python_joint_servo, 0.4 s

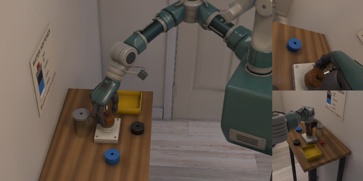R joints 105 25 -109 100 105 -39 -6, 517 101 70, -1 0 -100, 25 97 -1, 41, tips 15 18 124, 24 73 126, 6 74 126, -10 40 61, -21 39 56. Torso joints 633. Base. Camera -75 1007 985, 38 -71 -60, -88 -47 0
arm.servo_j([1.834, 0.432, -1.906, 1.745, 1.831, -0.673, -0.111])
arm.gripper.move(0.041)
arm.move_thumb(0.015, 0.018, 0.124)
arm.move_index(0.024, 0.073, 0.126)
arm.move_middle(0.006, 0.074, 0.126)
arm.move_ring(-0.010, 0.040, 0.061)
arm.move_little(-0.021, 0.039, 0.056)
torso.move(0.633)
base.move(0.000, 0.000, 0.000)

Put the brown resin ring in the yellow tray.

arm.servo_j([1.921, 0.448, -1.815, 1.727, 1.939, -0.799, -0.137])
arm.gripper.move(0.026)
arm.move_thumb(0.015, 0.034, 0.122)
arm.move_index(0.023, 0.066, 0.124)
arm.move_middle(0.007, 0.065, 0.123)
arm.move_ring(-0.010, 0.041, 0.057)
arm.move_little(-0.021, 0.040, 0.052)
